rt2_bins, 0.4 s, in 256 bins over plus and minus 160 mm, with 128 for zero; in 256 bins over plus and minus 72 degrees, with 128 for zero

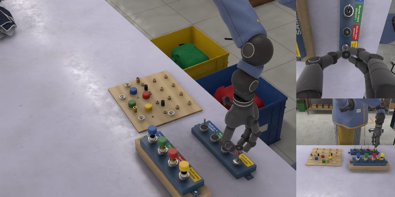R 699 -371 1007, 0 0 -100, -79 62 0, 19, tips 0 -22 176, 15 19 178, -15 20 178. Base. Camera 1848 -162 2124, -71 -32 -62, -38 92 -4

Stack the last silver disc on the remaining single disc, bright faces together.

0 128 128 124 128 128 128 247 128 128 128 128 128 128 128 128 128 128 128 128
